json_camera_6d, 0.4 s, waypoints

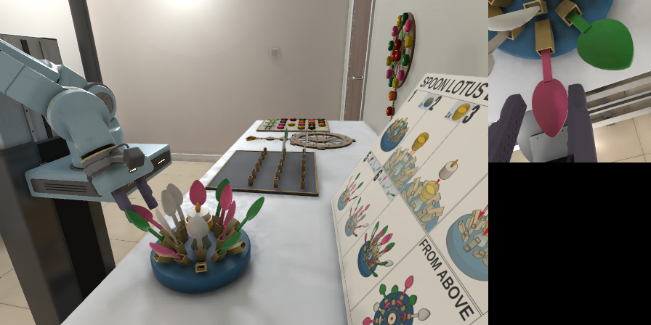R -195 91 483, 44 89 13, -37 31 -87, 40. Camera 315, -4 -94 -33
{"arm": {"position": [-0.195, 0.091, 0.483], "rotation": [0.818, -0.336, -0.468, -0.371, 0.314, -0.874], "gripper": 0.040}}

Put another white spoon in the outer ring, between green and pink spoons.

{"arm": {"position": [-0.190, 0.027, 0.505], "rotation": [0.882, -0.338, -0.330, -0.220, 0.323, -0.920], "gripper": 0.040}}
